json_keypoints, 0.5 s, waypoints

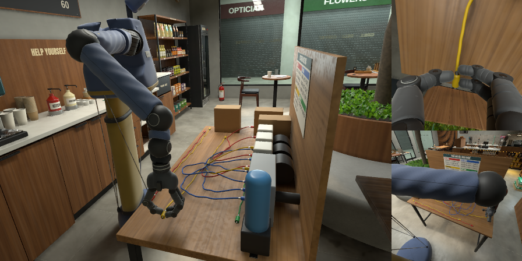R 373 -1028 61, -2 -7 -100, 100 -8 -1, 7, tips 0 -17 158, 15 11 159, -15 14 160. Base. Camera 543 -1743 637, -5 94 -34, 100 4 -5
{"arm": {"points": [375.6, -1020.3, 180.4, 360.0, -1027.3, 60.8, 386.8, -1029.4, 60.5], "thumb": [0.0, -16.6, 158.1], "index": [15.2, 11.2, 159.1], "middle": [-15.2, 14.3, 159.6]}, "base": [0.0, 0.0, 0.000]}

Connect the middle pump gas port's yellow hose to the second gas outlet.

{"arm": {"points": [412.0, -988.7, 211.8, 405.9, -998.4, 92.0, 425.6, -995.1, 92.4], "thumb": [0.0, -6.9, 152.7], "index": [15.2, 3.9, 155.4], "middle": [-15.2, 7.1, 155.9]}}
